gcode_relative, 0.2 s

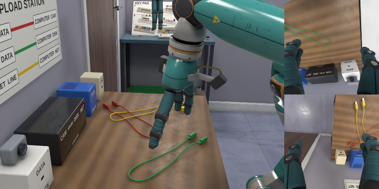R 528 -341 299, 0 0 -100, 0 100 0, 126, tips 0 -75 146, 12 74 147, -12 74 147. L 539 316 198, 11 -12 -99, 48 87 -5, 126, tips 0 75 145, 12 -74 147, -12 -74 147. Base. Camera 607 844 474, -2 -93 -38, -100 2 1

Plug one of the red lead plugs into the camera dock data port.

M100 (base) 2.6 -7.8 -1.0
